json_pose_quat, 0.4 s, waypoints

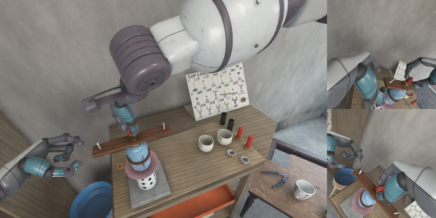R 717 62 353, 1 -2 -100, 100 5 1, 20, tips 21 37 153, 34 77 155, 9 78 154. L 763 216 311, -25 -89 -37, -96 27 0, 36, tips 21 -19 140, 23 -97 142, 9 -55 89. Camera 374 142 652, 69 -41 -59, -57 -82 -10
{"right": {"position": [0.717, 0.062, 0.353], "rotation": [0.012, 0.690, 0.724, -0.003], "gripper": 0.020, "thumb": [0.021, 0.037, 0.153], "index": [0.034, 0.077, 0.155], "middle": [0.009, 0.078, 0.154]}, "left": {"position": [0.763, 0.216, 0.311], "rotation": [0.446, 0.499, -0.661, 0.340], "gripper": 0.036, "thumb": [0.021, -0.019, 0.140], "index": [0.023, -0.097, 0.142], "middle": [0.009, -0.055, 0.089]}}

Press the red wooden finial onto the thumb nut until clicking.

{"right": {"gripper": 0.017, "thumb": [0.021, 0.039, 0.152], "index": [0.033, 0.076, 0.154], "middle": [0.009, 0.077, 0.154]}, "left": {"position": [0.764, 0.219, 0.313], "rotation": [0.445, 0.499, -0.661, 0.339], "gripper": 0.034, "thumb": [0.024, -0.022, 0.137], "index": [0.024, -0.095, 0.139], "middle": [0.009, -0.054, 0.093]}}
